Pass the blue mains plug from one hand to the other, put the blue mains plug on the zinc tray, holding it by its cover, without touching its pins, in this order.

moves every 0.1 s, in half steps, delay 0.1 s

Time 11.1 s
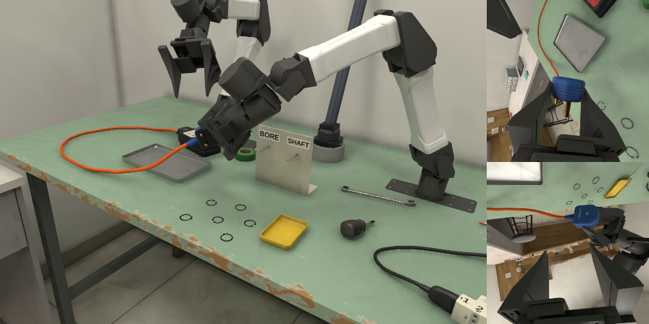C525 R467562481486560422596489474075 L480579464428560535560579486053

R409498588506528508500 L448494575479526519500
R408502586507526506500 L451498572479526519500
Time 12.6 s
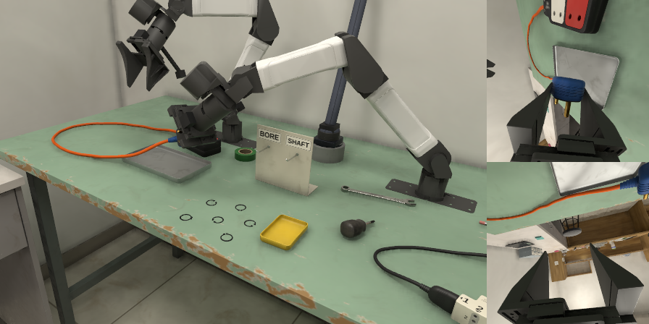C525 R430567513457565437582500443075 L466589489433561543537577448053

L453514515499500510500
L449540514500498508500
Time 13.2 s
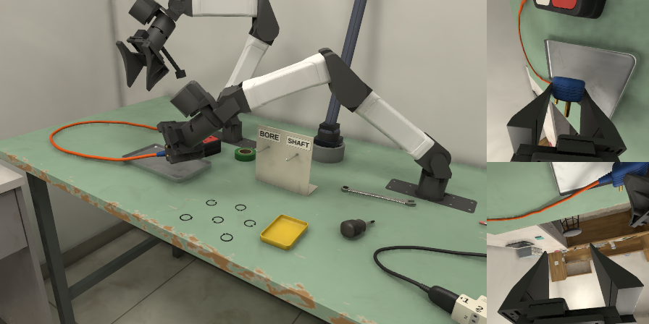C525 R430567513457565437582500443075 L456601490429558540534578448053

L513566505501498490500
L520572501500500485500
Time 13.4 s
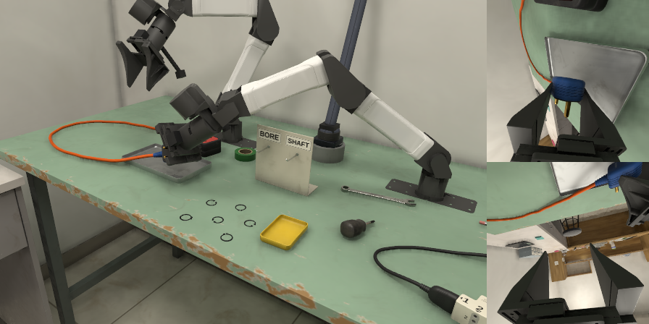C525 R430567513457565437582500443075 L456602491427556540532579448053

L522568502498500483500
L522558504
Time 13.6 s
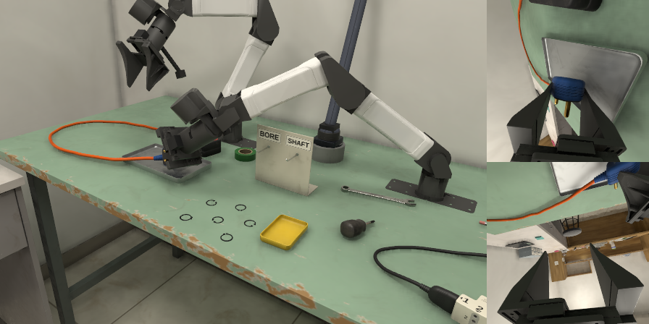C525 R430567513457565437582500443075 L456604491428556541532579448053

hold
L521556497
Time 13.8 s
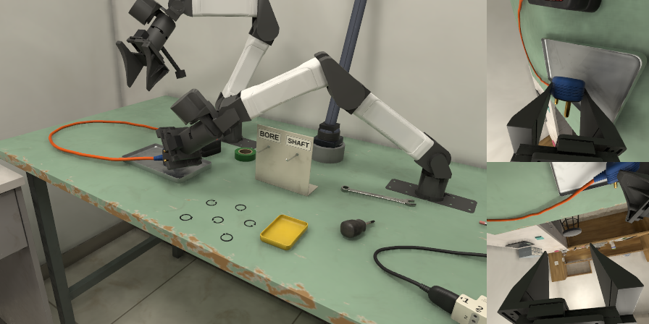C525 R430567513457565437582500443075 L456604491428556541531579448053

L521556497499498481500
hold
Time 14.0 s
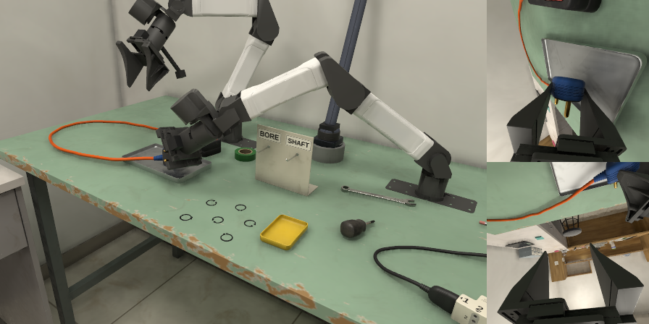C525 R430567513457565437582500443075 L456604491428556541532579448053

hold
L514540495509490482510
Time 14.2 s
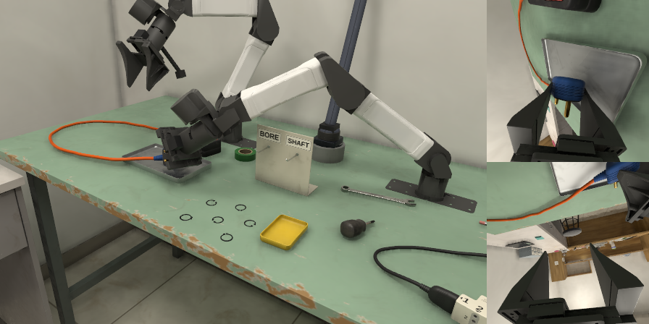C525 R430567513457565437582500443075 L456604491428556541532579448053

L506526491520484480500
L500510492525480482500
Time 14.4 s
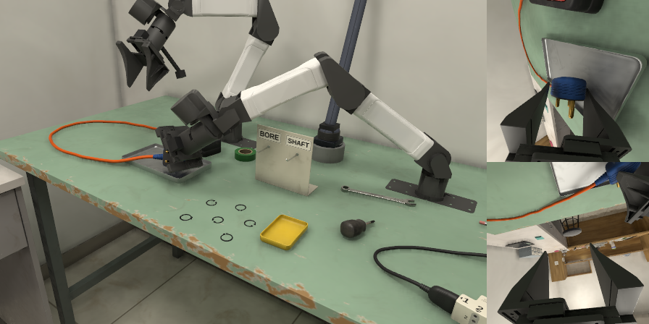C525 R430567513457565437582500443075 L456604490428556540537581454063

L494496490526482486500
L496498493519488490500
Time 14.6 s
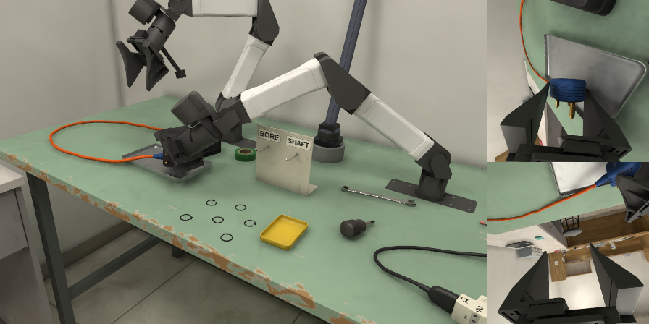C525 R430567513457565437582500443075 L455603489427556540543582463063

hold
L500504502
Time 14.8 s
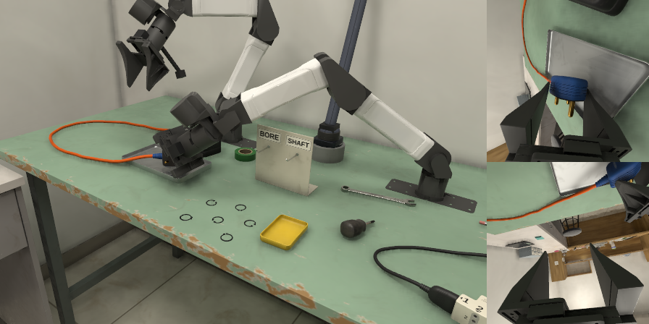C525 R430567513457565437582500443075 L455602489427556540545583467063

hold
hold
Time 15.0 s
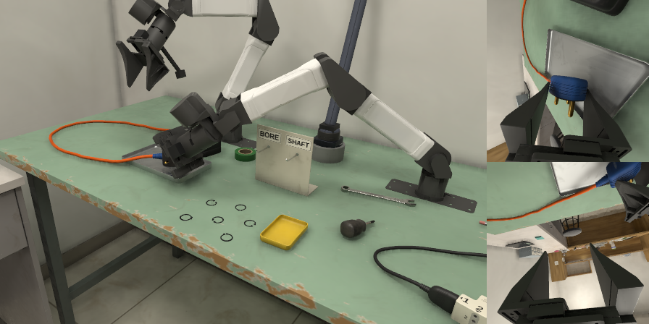C525 R430567513457565437582500443075 L455603489428556540546582467063

L504490499499500498512
L512484495496500493500
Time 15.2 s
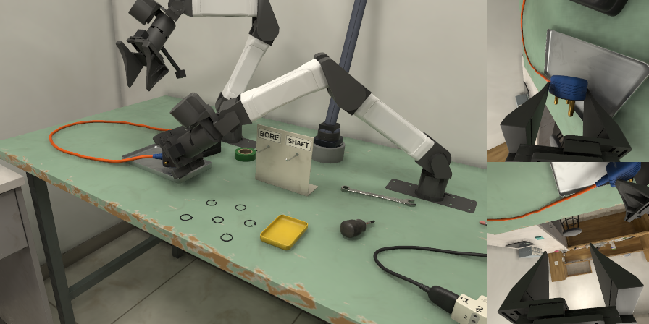C525 R430567513457565437582500443075 L455603489428557540546582466073

L520482487493500488500
L529478491492500483500
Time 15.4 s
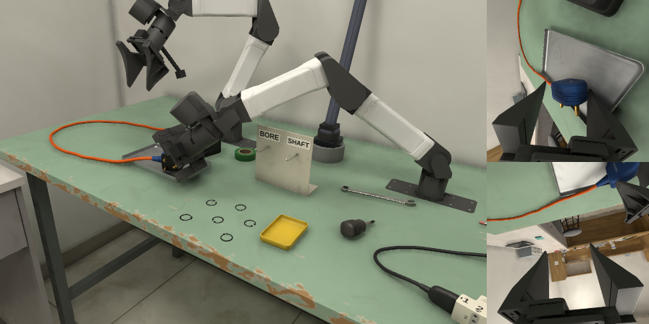C525 R430567513457565437582500443075 L457603488431561539550579465075

L538462487488500482500
L547446479488500482500
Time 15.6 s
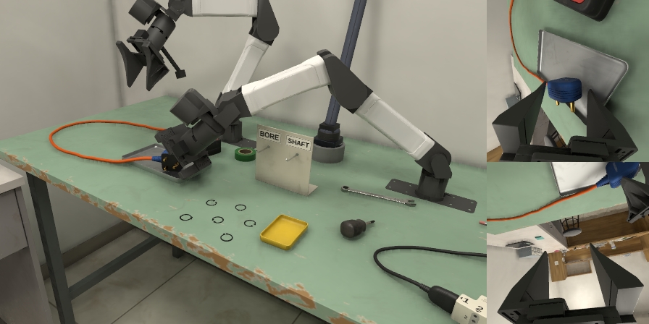C525 R430567513457565437582500443075 L461602486436568536556574462075

L555426473492500490500
L557414469
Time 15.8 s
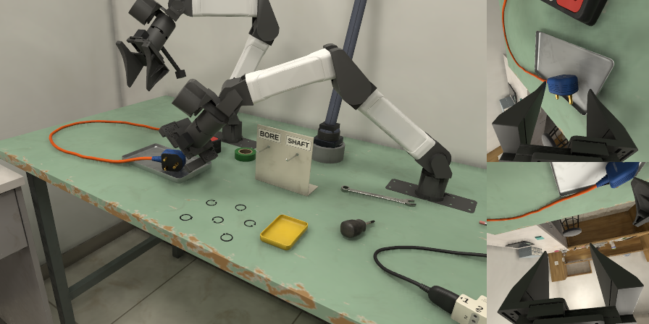C525 R430567513457565437582500443075 L466596484440572535559570460075

L549416471
L538432479498500500500
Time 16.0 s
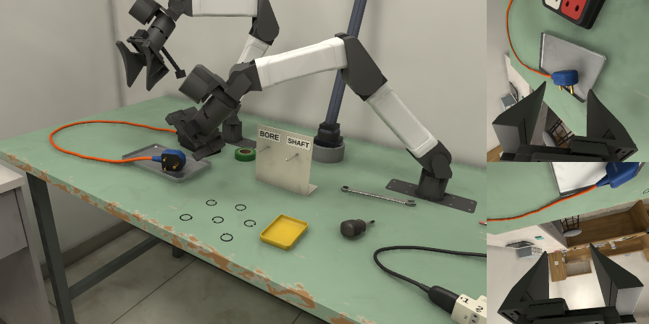C525 R430567513457565437582500443075 L471588481439571534559570460075

L526460488
hold
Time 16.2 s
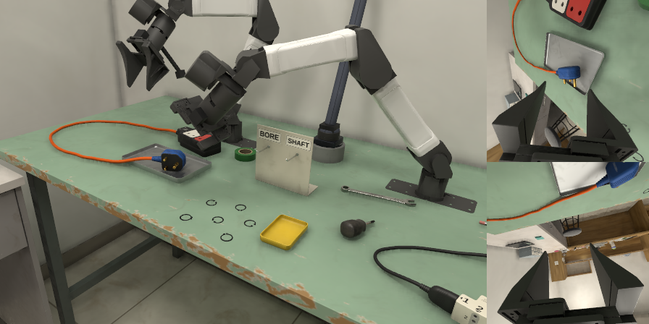C525 R430567513457565437582500443075 L473584480439572534559570459075

hold
hold
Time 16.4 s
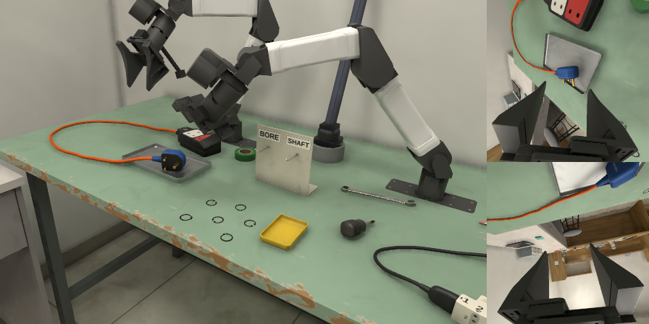C525 R430567513457565437582500443075 L474584480440572534560569459075

hold
hold
hold
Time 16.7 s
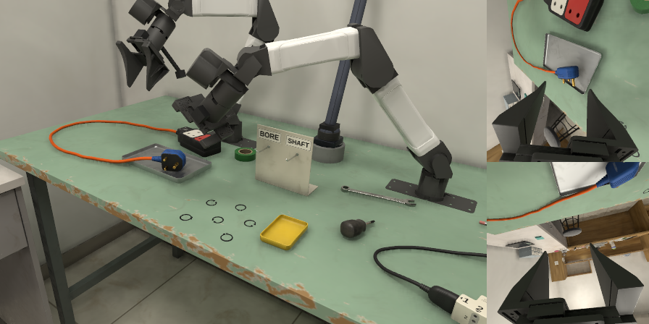C525 R430567513457565437582500443075 L474584480440572534560569459075

hold
hold
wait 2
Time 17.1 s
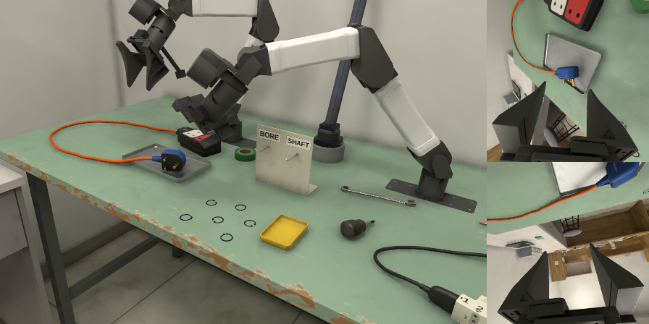C525 R430567513457565437582500443075 L474584480440572534560569459075

hold
hold
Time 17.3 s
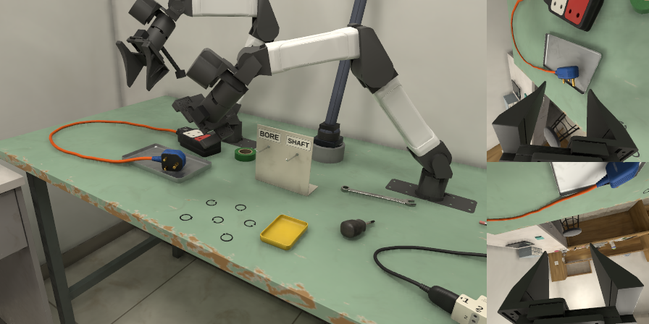C525 R430567513457565437582500443075 L474584480440572534560569459075

hold
hold
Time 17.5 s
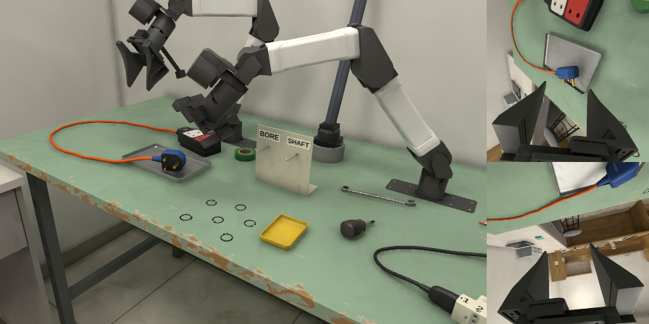C525 R430567513457565437582500443075 L474584480440572534560569459075

hold
hold
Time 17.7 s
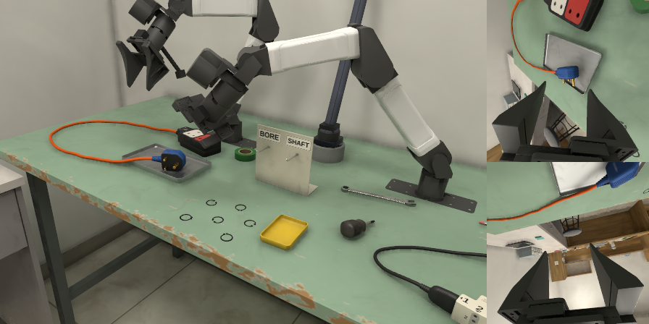C525 R430567513457565437582500443075 L474584480440572534560569459075

done
